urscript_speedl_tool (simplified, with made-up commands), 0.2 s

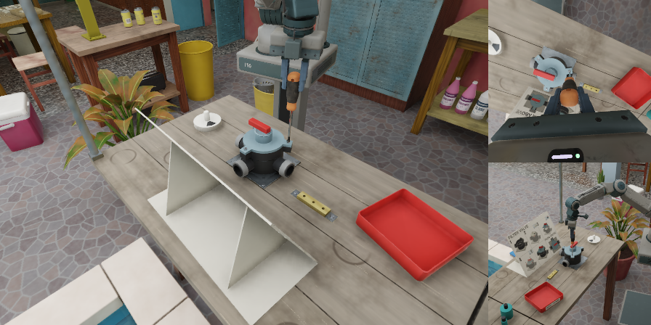R 109 314 659, -1 100 0, 93 1 -36, 30. Camera 581, -2 65 76, 100 3 0

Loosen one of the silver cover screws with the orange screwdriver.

speedl(in_tool([-0.007, -0.002, -0.070, 0.00, -0.01, -0.28]), a=5)
rq_move(208)
